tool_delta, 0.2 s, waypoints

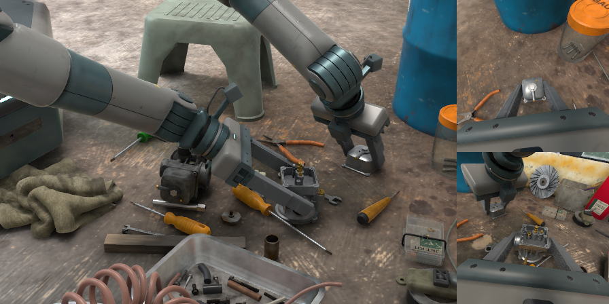R 127 546 824, 84 54 -1, -1 0 -100, 88. L 269 565 981, 37 83 43, 75 0 -66, 55. Camera 590, 0 50 87, 100 -1 0

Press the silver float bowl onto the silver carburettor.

R500500500501500501492 L502499495500499500490
